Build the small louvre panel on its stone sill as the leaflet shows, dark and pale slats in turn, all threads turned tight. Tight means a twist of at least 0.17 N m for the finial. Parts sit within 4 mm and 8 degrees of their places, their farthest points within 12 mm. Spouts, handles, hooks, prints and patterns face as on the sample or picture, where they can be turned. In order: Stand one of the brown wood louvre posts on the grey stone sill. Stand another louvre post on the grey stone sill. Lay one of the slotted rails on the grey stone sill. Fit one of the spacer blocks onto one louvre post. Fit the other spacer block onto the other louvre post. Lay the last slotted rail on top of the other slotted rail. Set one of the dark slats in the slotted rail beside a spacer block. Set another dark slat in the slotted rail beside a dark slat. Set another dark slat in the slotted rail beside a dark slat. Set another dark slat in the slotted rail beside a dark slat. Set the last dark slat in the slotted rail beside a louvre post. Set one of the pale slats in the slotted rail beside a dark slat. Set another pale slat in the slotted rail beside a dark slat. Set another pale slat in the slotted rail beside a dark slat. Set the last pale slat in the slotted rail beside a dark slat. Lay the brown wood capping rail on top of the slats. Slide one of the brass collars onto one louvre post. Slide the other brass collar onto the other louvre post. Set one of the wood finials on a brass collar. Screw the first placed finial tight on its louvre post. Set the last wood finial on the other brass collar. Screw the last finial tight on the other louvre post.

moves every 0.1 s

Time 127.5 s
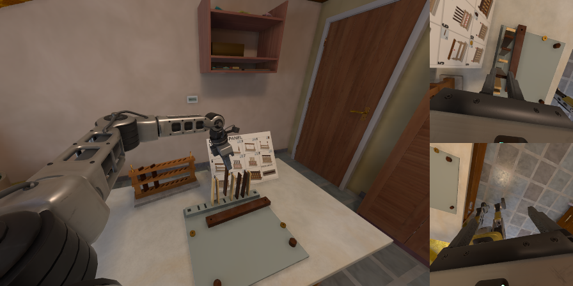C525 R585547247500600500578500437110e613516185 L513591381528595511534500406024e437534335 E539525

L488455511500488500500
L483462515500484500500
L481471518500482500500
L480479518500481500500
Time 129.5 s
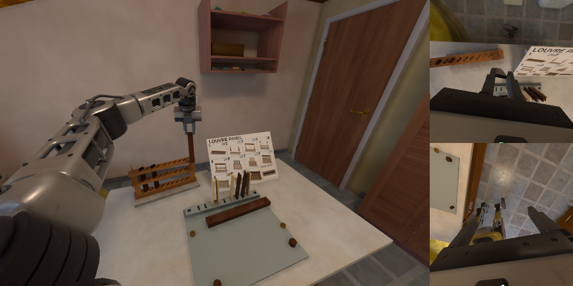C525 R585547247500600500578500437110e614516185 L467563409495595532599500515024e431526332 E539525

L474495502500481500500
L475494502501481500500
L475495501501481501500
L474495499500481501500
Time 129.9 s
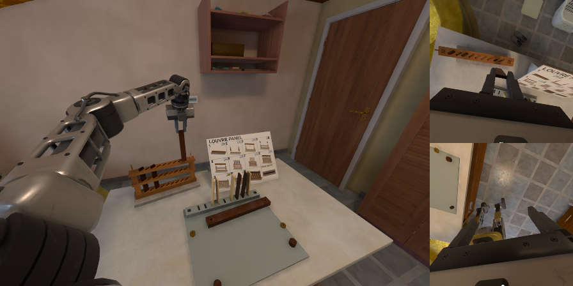C525 R585547247500600500578500437110e614516185 L456560409485594530590501543024e430524331 E539525

L474496498500481500500
L474496498500481500500
L473495497500481501500
L474495497500481501500
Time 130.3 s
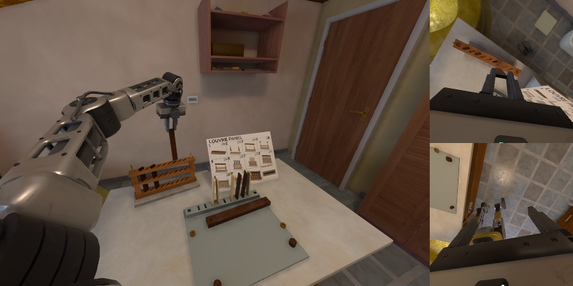C525 R585547247500600500578500437110e614516185 L446559408478594525577501564024e429524331 E539525

L474497496501481500500
L475499496501482500500
L476501497500483500500
L479503497500485501500
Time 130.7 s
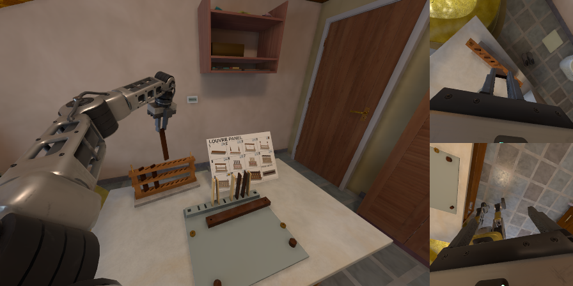C525 R585547247500600500578500437110e614516185 L434558407472594518555500584024e427524330 E539525

L486507498500490501500
L492509499500494500500
L496506500
hold
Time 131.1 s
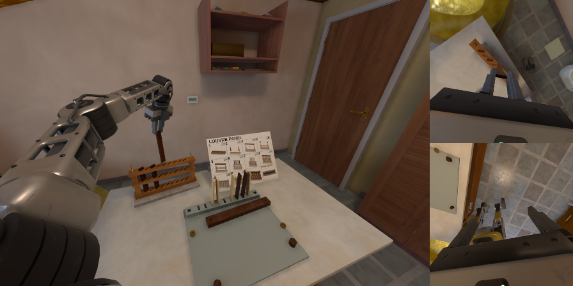C525 R585547247500600500578500437110e614516185 L431561406470594516548500588024e427525330 E539525

hold
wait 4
L502504499
L503508499500500501500
L502509499
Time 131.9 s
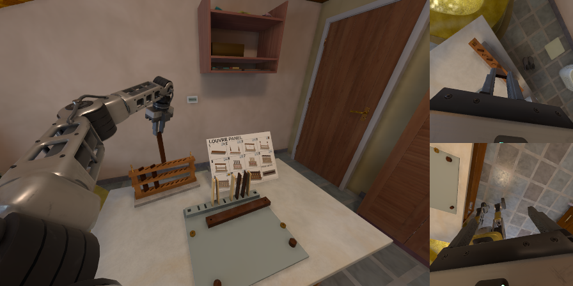C525 R585547247500600500578500437110e614516185 L432562406469594516548500588024e426526330 E539525

L501508499
L501508499
L500509500
L500514500
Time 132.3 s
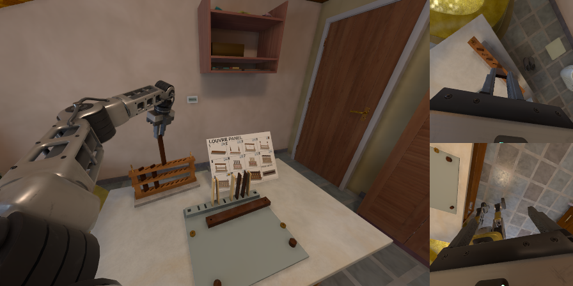C525 R585547247500600500578500437110e614516185 L432565406469594516548501588024e425527330 E539525

L500520500
L500523500
L500523500
L500520500
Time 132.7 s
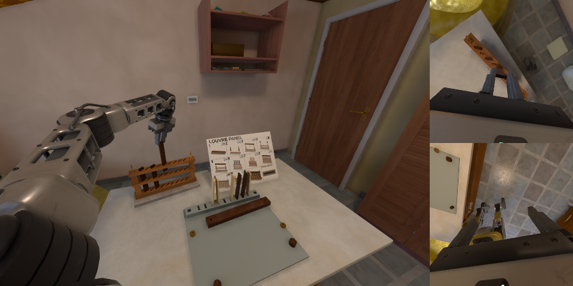C525 R585547247500600500578500437110e614516185 L432574406469594516548501588024e424530330 E539525

L500516500
L500514500
L500514500
L500517500
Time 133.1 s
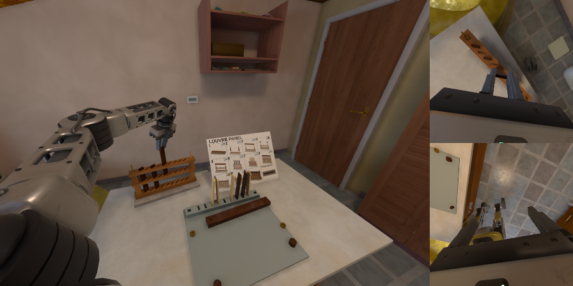C525 R585547247500600500578500437110e614516185 L432582406469594516548501588024e423532330 E539525

L500522500
L500524500e500503500
L499523500
L500520500
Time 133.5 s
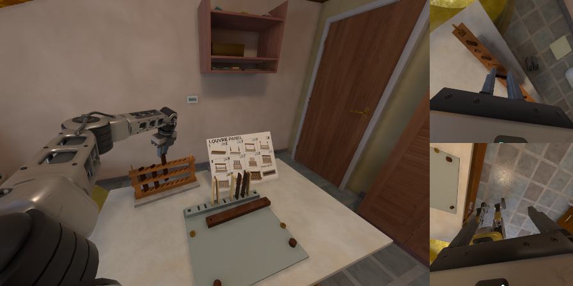C525 R585547247500600500578500437110e614516185 L432592406469594516548501588024e423534330 E539525

L500519500
L500516500
L500513500
L500512500
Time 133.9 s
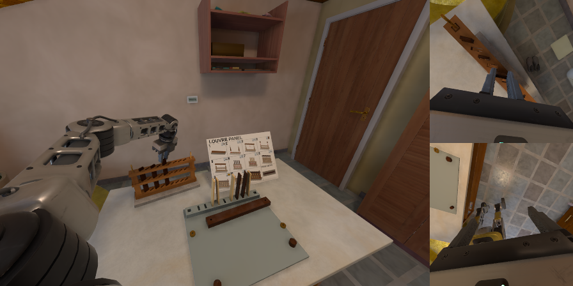C525 R585548247500600500578500437110e614516185 L432598406469594516548501588024e423537330 E539525

L499513499
L499510500
L500506500500500499500
L500503500
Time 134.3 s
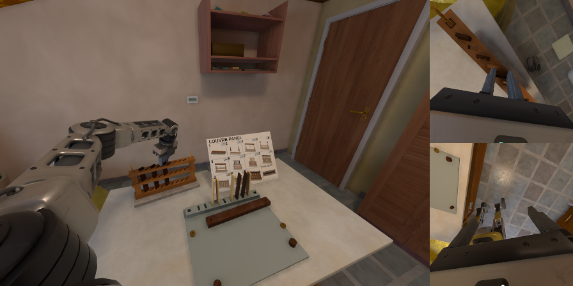C525 R585548247500600500578500437110e614516185 L432603406469594516548501588024e424538330 E539525

L500501500
hold
hold
L500501500500500500510
L500501500500500500508
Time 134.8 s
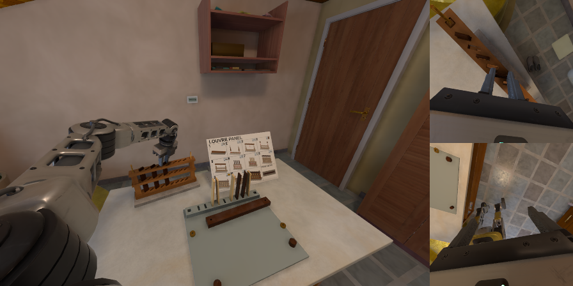C525 R585548247500600500578500437110e614516185 L432603406470594516548500588034e424538330 E539525

hold
hold
L500498500
L500495500
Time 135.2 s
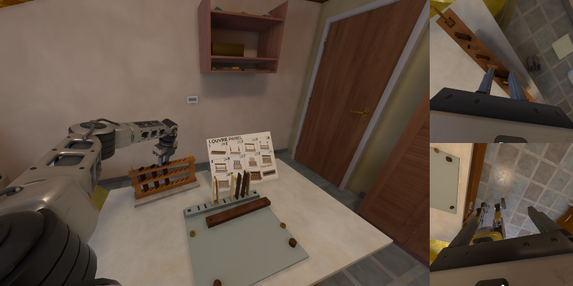C525 R585548247500600500578500437110e614516185 L432603406470594516548500588032e424538330 E539525

L500489500
L500483500
L505480499500501500500
L514479497500503500500
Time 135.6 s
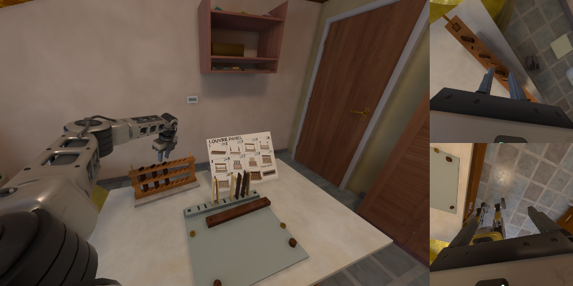C525 R585547247500600500578500437110e614516185 L433596405470594517549500587032e423536330 E539525

L527483495500506501487
L541489492500509501500
L550494490500511501500
L553498490500512501500
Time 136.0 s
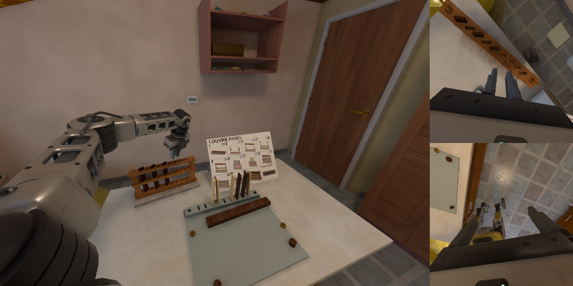C525 R585548247500600500578500437110e614516185 L451591402471593521561501580019e425534331 E539525

L553500490500512501500e520493508
L553500490499512501500
L552499489499512501500
L552500489500512501500
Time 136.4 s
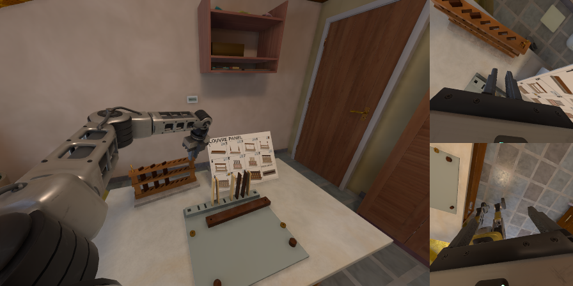C525 R585547247500600500578500437110e613516185 L471591398473593525572502569019e434531334 E539525

L552500490500512500500
L553500490500512500500
L553500489500512501500
L553500489500512501500
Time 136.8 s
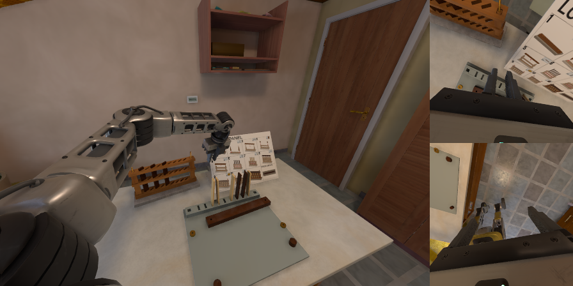C525 R585547247500600500578500437110e614516185 L494591394477593529583503555019e447531337 E539525

L553500490500512501500
L553501490500512501500
L550503490500511500500
L545506491500510500500
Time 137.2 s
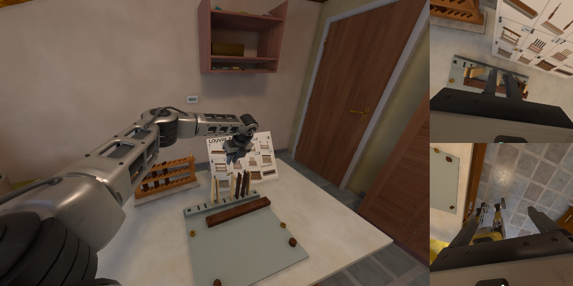C525 R585547247500600500578500437110e613516185 L518591389482593533592505538019e463531338 E539525

L534510493500508500500
L520511496500505500500
L508509498
L502504500
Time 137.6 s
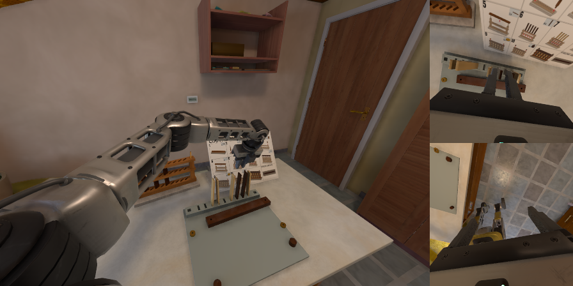C525 R585547247500600500578500437110e614516185 L526595387483593534594505533019e471534337 E539525

L500501500500500500500
hold
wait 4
L501506500
L501513499
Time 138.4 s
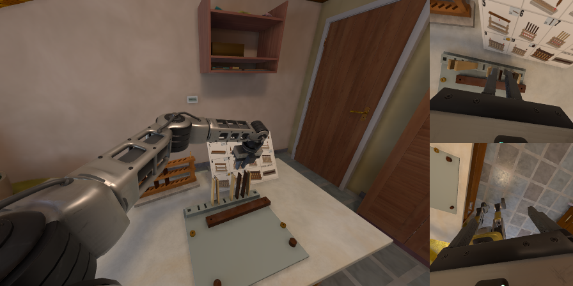C525 R585547247500600500578500437110e614516185 L526597387483593534594505533019e472534337 E539525

L501519499e504506500
L501520499e505505500
L500516499e502506500
L499511500
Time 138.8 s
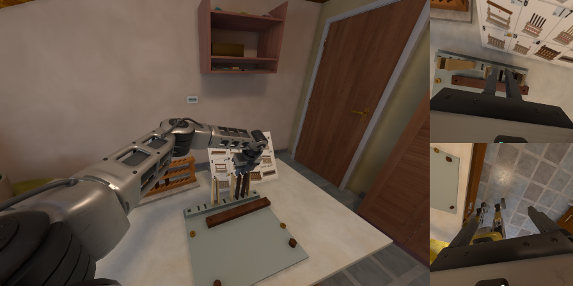C525 R585548247500600500578500437110e614516185 L527605387483593534594505533019e473537337 E539525

L500505500
hold
L500500500
L500500500500500500481
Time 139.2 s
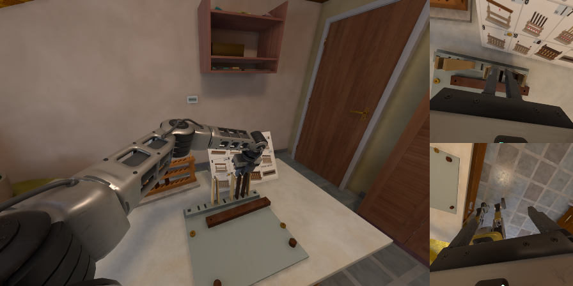C525 R585547247500600500578500437110e614516185 L527606387483592534594505533019e473538337 E539525

hold
L500500500
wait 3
L500494500
L501487500
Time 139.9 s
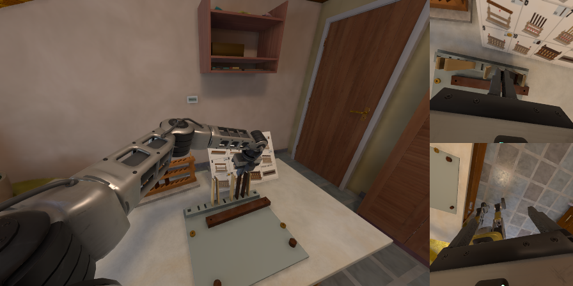C525 R585547247500600500578500437110e614516185 L527605387483592534594505533005e473538336 E539525

L501476501
L502468498
L504462488
L506459476500501501500
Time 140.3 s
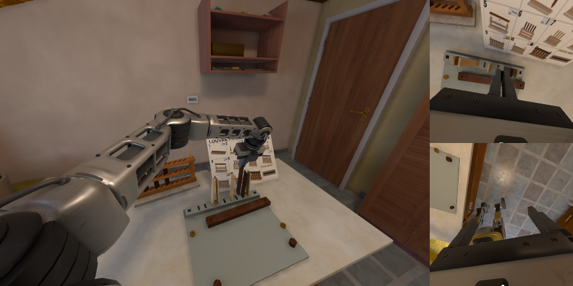C525 R585547247500600500578500437110e614516185 L528590383483592534595505532005e472532336 E539525

L505457471
L502456470500502500500
L495456472500503500500
L488457474499505500500
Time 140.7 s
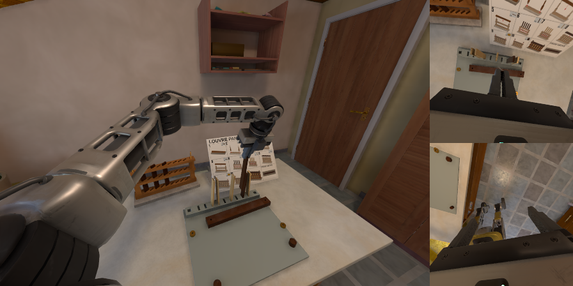C525 R585548247500600500578500437110e614516185 L528571371485592536596505528005e467522336 E539525

L477461479499508500500
L466467485499510499500e457485497
L456478494500511499500
L450488502500512500500
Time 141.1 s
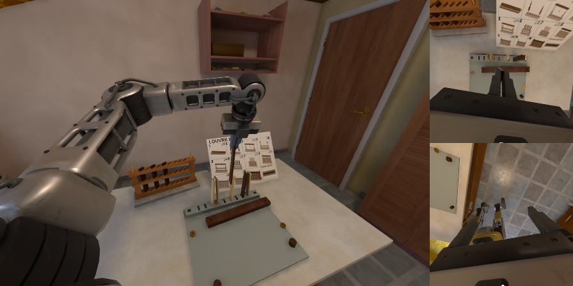C525 R585548247500600500578500437110e614516185 L512559366492592537599504514005e449517334 E539525

L449495510499512500500
L450497515499512500500
L452498520499512499500
L453498524500512499500
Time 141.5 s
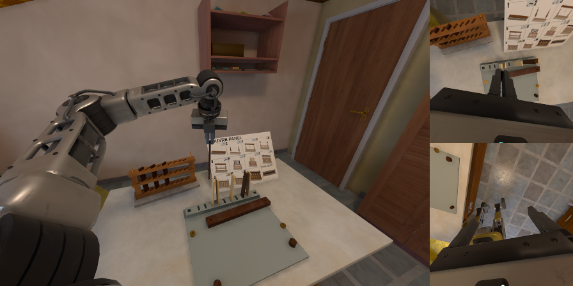C525 R585548247500600500578500437110e614516185 L494558371498593537600503498005e427523330 E539525

L455499528500512500500
L457499530500512500500
L458499532500512500500
L459498534500511500500
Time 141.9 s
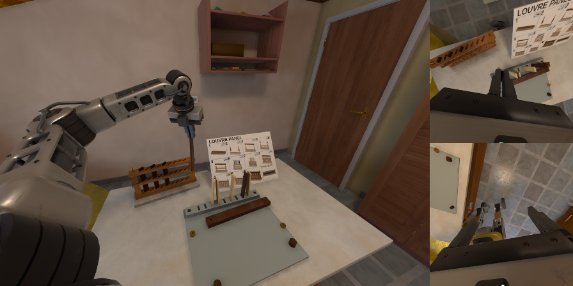C525 R585548247500600500578500437110e614516185 L472557386506593536598502478005e415529325 E539525

L461498536500511500500
L463498536500511499500
L463499537500511499500e501497500
L464500537501511500500e506493503
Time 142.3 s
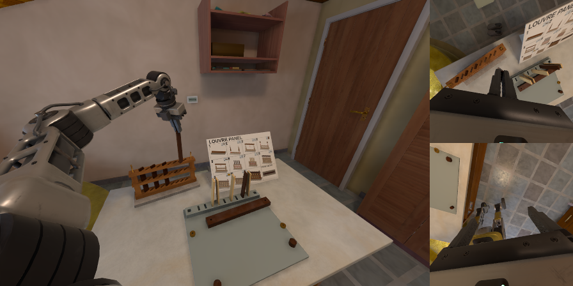C525 R585548247500600500578500437110e614516185 L456557402513593534593500463005e414530324 E539525

L468503535501510500500
L473507530500509500500
L482510520500506500500
L492510510501503500500
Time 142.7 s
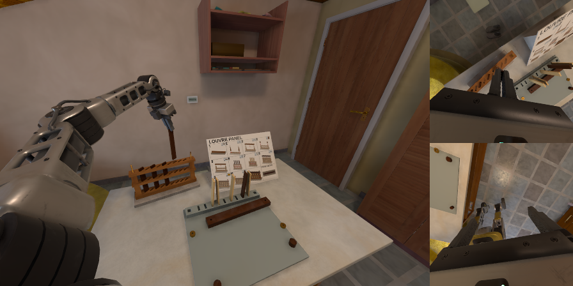C525 R585548247500600500578500437110e614516185 L446559412517593532588500453005e419528327 E539525

L498506503
hold
hold
hold
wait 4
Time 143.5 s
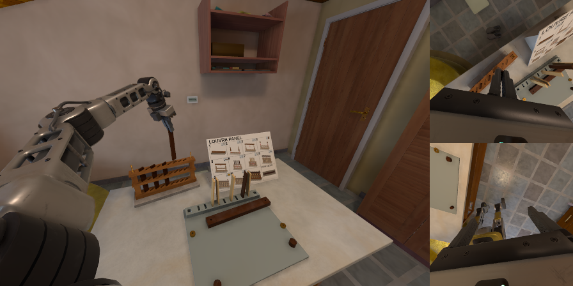C525 R585548247500600500578500437110e614516185 L446561413518593533588500453005e419528327 E539525

L501505500
L501509500
L500510499
L500508499
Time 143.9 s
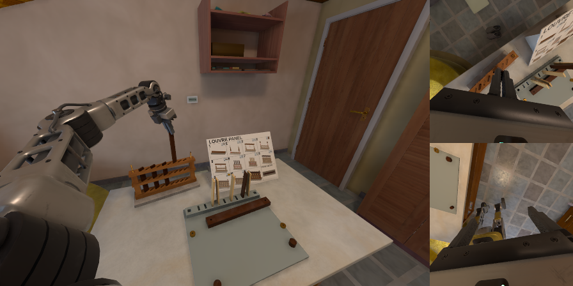C525 R585548247500600500578500437110e614516185 L446564412517593533588500453005e418530327 E539525

L500509500
L500513500
L499519500
L499523500
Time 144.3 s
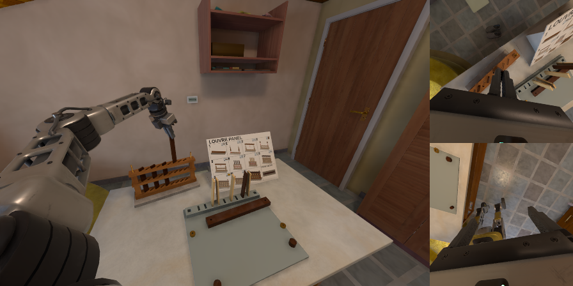C525 R585548247500600500578500437110e614516185 L446569412518593533588500453005e417532326 E539525

L500524500
L500523500
L500519500
L500515500
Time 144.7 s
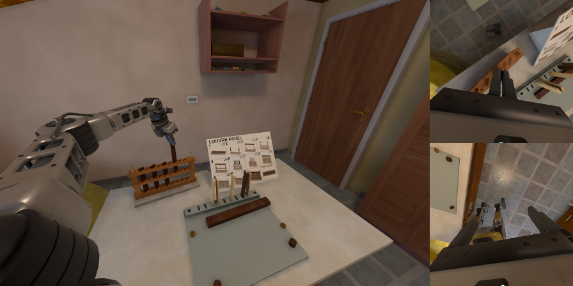C525 R585548247500600500578500437110e614516185 L446580412518593533588500453005e415534325 E539525

L500516500
L500520500
L500523500
L499524500
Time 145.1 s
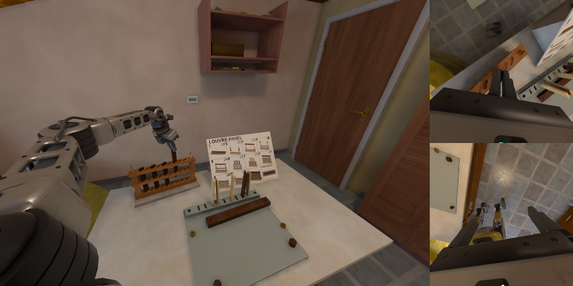C525 R585548247500600500578500437110e614516185 L446589412518593533588500453005e415536325 E539525

L499524500
L499523499
L500518499
L500514500
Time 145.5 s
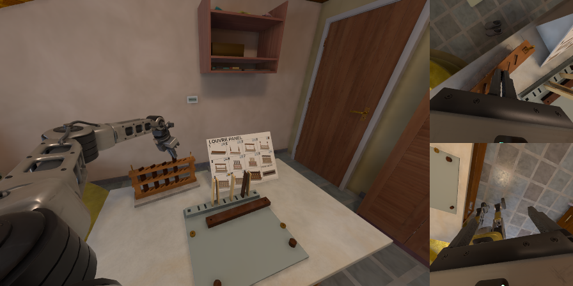C525 R585548247500600500578500437110e614516185 L446597412518593533588500453005e415538325 E539525

L500514500
L499515500
L499511500
L500507499
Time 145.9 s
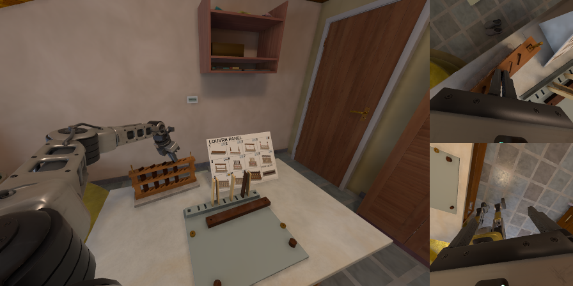C525 R585548247500600500578500437110e614516185 L445602412518593533588500453005e416540326 E539525

hold
L500501500
hold
hold
